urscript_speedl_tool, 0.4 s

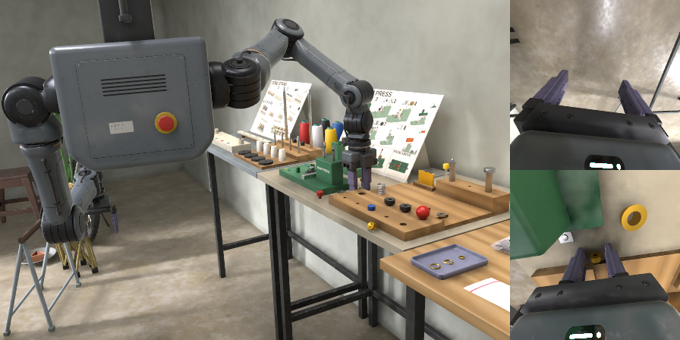R 288 452 1356, 1 100 0, 90 0 43, 37. L -583 595 1514, 0 100 0, -98 0 -19, 94. Base. Camera 1268, -2 26 96, 100 7 0

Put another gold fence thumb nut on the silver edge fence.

speedl(in_tool([-0.001, -0.001, 0.003, 0.00, 0.00, 0.00]), a=5) # right
rq_move(255) # right
speedl(in_tool([0.000, 0.000, 0.000, 0.00, 0.00, 0.00]), a=5) # left
rq_move(0) # left
set_base([0.000, 0.000, 0.000])
